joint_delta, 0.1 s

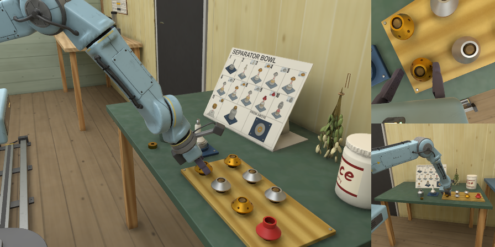R joints 46 70 15 77 28 5 120, 642 -403 28, 54 -15 -83, -25 -97 1, 63. Torso joints 483. Base. Camera 285 -1022 449, 40 83 -38, 90 -43 0

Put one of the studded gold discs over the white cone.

R505501509503500491498478
